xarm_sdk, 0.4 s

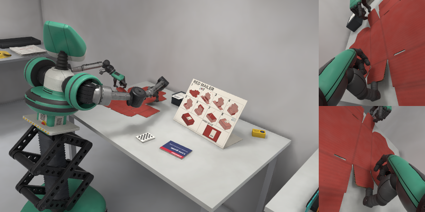R 708 -155 35, 18 6 -98, 27 96 11, 30, tips 16 16 107, 16 78 108, 6 44 74, -10 40 66, -21 39 60. L 698 171 33, 18 -7 -98, -26 96 -12, 29, tips 15 -17 107, 16 -77 107, 6 -44 74, -10 -40 66, -21 -39 60. Base. Camera -775 -1327 858, 73 54 -42, 62 -78 6
right.set_servo_cartesian([708.2, -154.8, 34.8, 173.9, 8.8, 163.5])
right.set_gripper_position(263)
right.move_thumb(15.8, 16.0, 106.8)
right.move_index(16.2, 77.6, 107.7)
right.move_middle(6.2, 43.7, 74.3)
right.move_ring(-9.9, 40.3, 66.2)
right.move_little(-21.4, 38.8, 59.6)
left.set_servo_cartesian([697.9, 171.1, 33.2, -173.0, 8.9, -163.8])
left.set_gripper_position(254)
left.move_thumb(15.2, -16.6, 106.8)
left.move_index(16.4, -77.0, 107.4)
left.move_middle(6.3, -43.6, 74.1)
left.move_ring(-9.7, -40.5, 66.1)
left.move_little(-21.3, -38.8, 59.6)
base.move(0.0, 0.0, 0.0)

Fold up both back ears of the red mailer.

right.set_servo_cartesian([708.7, -128.4, 60.4, 173.8, 8.8, 163.9])
right.set_gripper_position(250)
right.move_thumb(16.4, 17.0, 105.9)
right.move_index(16.3, 77.1, 107.4)
right.move_middle(6.5, 43.7, 74.5)
right.move_ring(-10.2, 40.4, 66.4)
right.move_little(-21.1, 38.8, 59.7)
left.set_servo_cartesian([697.4, 144.7, 60.7, -172.8, 8.9, -163.8])
left.set_gripper_position(236)
left.move_thumb(16.3, -18.1, 105.4)
left.move_index(16.4, -77.1, 107.5)
left.move_middle(6.3, -43.6, 74.2)
left.move_little(-21.1, -38.8, 59.7)
base.move(0.2, 0.1, 0.0)
